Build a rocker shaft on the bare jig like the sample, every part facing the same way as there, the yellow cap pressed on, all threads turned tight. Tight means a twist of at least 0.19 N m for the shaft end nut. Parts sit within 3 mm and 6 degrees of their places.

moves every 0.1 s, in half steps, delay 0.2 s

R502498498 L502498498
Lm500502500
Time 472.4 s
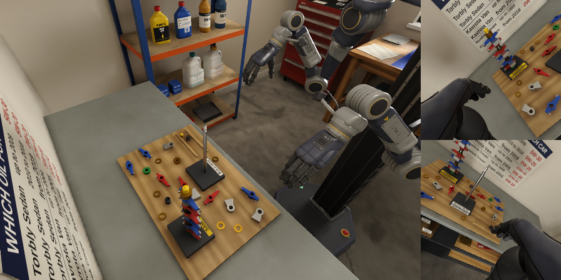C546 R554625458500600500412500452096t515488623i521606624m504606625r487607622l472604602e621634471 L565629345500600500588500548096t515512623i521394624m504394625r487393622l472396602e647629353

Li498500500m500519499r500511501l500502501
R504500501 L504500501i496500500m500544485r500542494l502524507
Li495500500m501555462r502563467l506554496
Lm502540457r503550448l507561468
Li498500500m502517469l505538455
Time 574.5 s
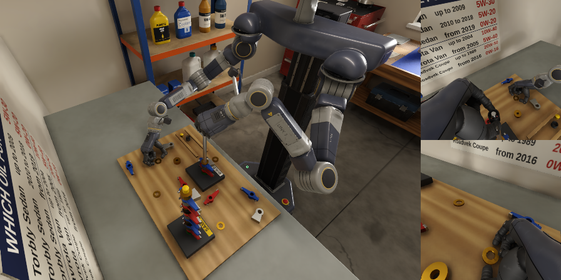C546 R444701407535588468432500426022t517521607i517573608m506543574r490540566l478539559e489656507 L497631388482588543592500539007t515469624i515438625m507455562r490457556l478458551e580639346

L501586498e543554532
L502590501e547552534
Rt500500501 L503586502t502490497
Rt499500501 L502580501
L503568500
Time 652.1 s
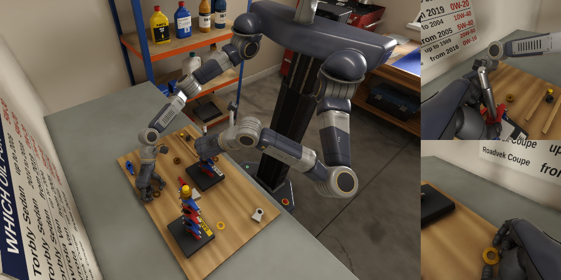C546 R450701365540588475446500416022t517521606i517573607m506543574r490540566l478539560e478640468 L497657388493588546599500515011t516471624i516435625m507455563r490457556l478458551e595642344

Lt500501500i500499500
Rt500503500i501495500 Lt500502500i500498500
R502500501i501495500 Lt500503500i500497500
Rt500502500 Lt500504500i500496500
Rt499499500i499500500 Lt500507500i500493500m500501505r500502504l500501504
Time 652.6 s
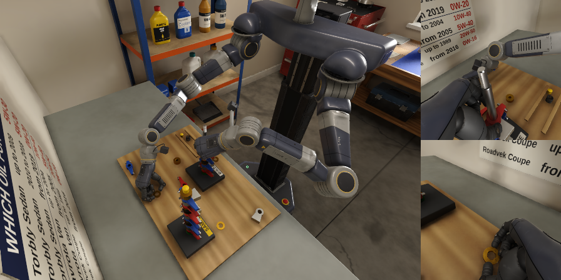C546 R450701365540588475446500416015t518525606i517567607m506543574r490540566l478539560e478640468 L497657389493588546599500515014t515473624i515433626m507455563r490457556l478458551e595642344

Rt499501499i500498499m500500499r500500499l501500499 Lt500506500m500502507r500501504l500501503
Rt500504498i501496498m500500497r500500497l501500497 Lm500502507r500502507l501502505
Rt500505499 Lm500500506l500500503
Rt500505499i501494499m500500497r500500497l501500497 Lm500500505r500500504l500500503
Ri500494498m500500497r500500497l501500497 Lr500500502l500500503
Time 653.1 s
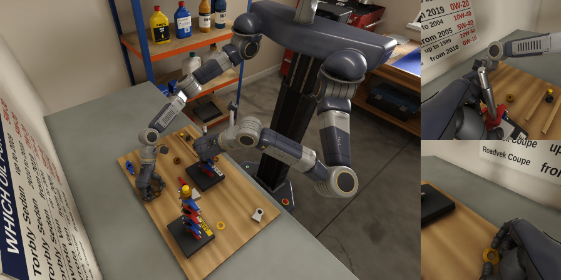C546 R450701365540588475446500416014t518526606i518566607m506543572r490540564l479539558e478640468 L497657389493588546599500515024t515480624i515426626m507457570r490459562l478460555e595642344

Rm500500497 Lr500500502l500500502
Rm500500497r500500497l500500498 Lr500500502
Ri501494498m500500497l500500498 Ll501500501
Rm500500497r500501497l500500498 L502498501r500500501
R502494501 L502490501
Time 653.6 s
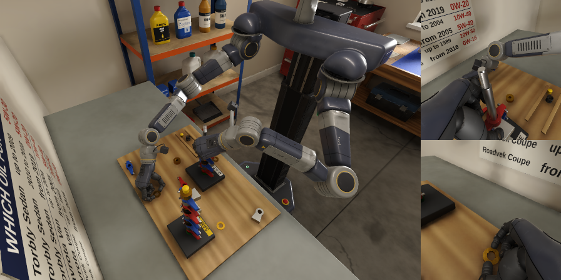C546 R450701365540588475446500416013t518526607i517566608m506543568r490540560l479539554e478640468 L497657389493588546599500515024t515480624i515425626m507457574r490459566l478460558e595642344

R503488502m500500497l500501499 L503480500l500501501
R502482501t499505498m500501498r499501498l500501499 L504472491e498480489
R503476502t499503498i501496498r499501499 L510468480e505476486
R505468504t499502499i501496499m500501501r500501501l500501501e487482510 L521458465496502499500
R511458506m500500503 L533448459490506500500
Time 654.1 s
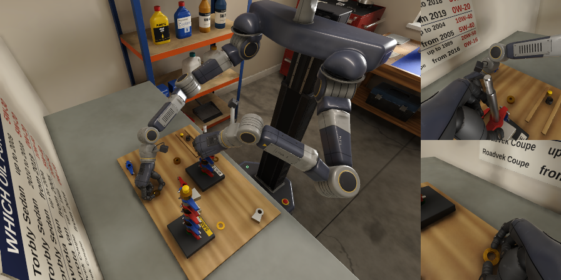C546 R450698365540588475446500416013t518526607i517565608m506544564r490541557l479540552e478640469 L498652387493588546599500515024t515480624i515425626m507457574r490460566l479461560e595640342

R519442511500502500500r500500502l500500502 L551440461486508499500
R532430521r500500502 L569438467481512499500
R543418529500502500500t499502498m500500501 L582444476478514499500
R554414535500504500500t499503498i500495498e477462558 L592452486477514498500e552462486
R559412538500504500500m500500499r500500499e480458555 L598464498477514498500e560468492
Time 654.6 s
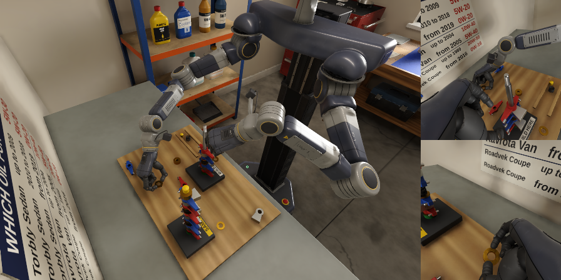C546 R455684368539588474445500416013t518527607i518565608m506544566r490542559l478540554e473634477 L511638376497594535600501508024t515480624i515425626m507457574r490460566l478461560e602630337

R559412538t500504498i501494497r500500498l500501499e484460548 L602478511476516499500e563480499
R556412539501502498500i501493497m500500497l500501498e486460542 L599498528474516501500
R554410538501504498500t500505498r499501498e489462534 L588520543474516501500
R550408537m500501498l500501498e491460528 L556550556474516501500
R547406534498502499500r500501498e491450526 L518574563474516501500
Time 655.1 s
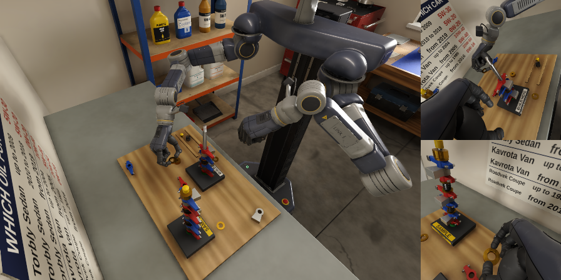C546 R471658380538589473442500419013t518527607i517565608m506544564r490542558l478541552e467622494 L539633379500599510600501493024t515480624i515425626m507457574r490460566l478461560e621625338

R543404532498502499500 L485582561473516503500
R541404528501502498500 L464580555475516504500
R546416522501502498500 L450578550475516507500
R551432515 L444578546475516507500
R549458511e498468496 L441576543477514508500
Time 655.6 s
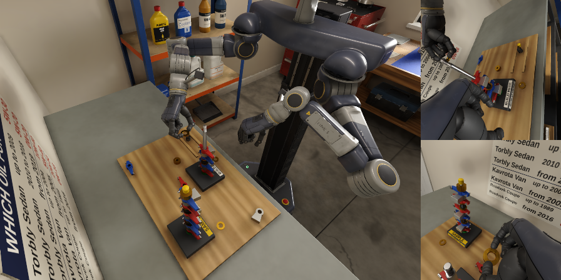C546 R483633388537588471439500420014t518527607i517565608m506545563r490543556l478542551e465609499 L535655393497599486597500478024t515480624i515425626m507457574r490460566l478461560e608630337

R541478508500500500500 L437576541478514509500
R524492505 L436576540478514509500
R509496502t499503498i501495498 L439576539480512507500
Rt499502498i501496498m500499501r500500501l501499501 L445572537484510508500e443524533
Rm500499502r500499502l501499502 L456568532488506506500e457522531
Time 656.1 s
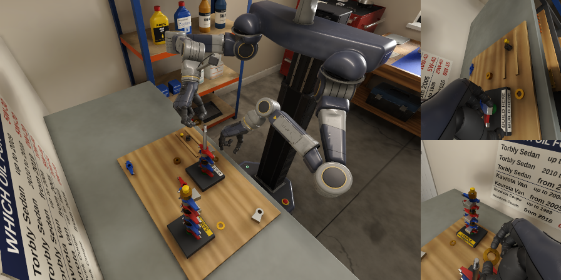C546 R491627390537588471439500421014t518527607i517565608m506545563r490543556l478542551e464603498 L519673402489594468594500466024t515480624i515425626m507457574r490460566l478461560e589636341

Rm500499503r500499503l501499503 L473556527495504504500
Rm500500503 L488542523
L498522513
hold
hold
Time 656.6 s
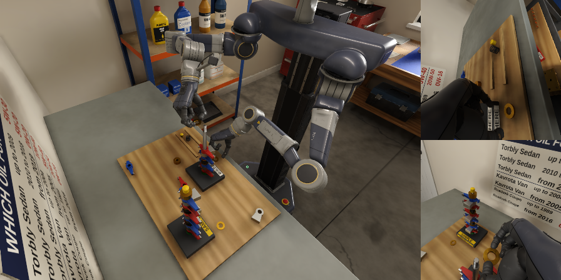C546 R491627390537588471439500421013t518527607i518565608m506544567r490542559l479541554e464603498 L510688410485591462592500461024t515480624i515425626m507457574r490460566l478461560e578642348

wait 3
L501500498
R504498501
hold
R503498500
hold
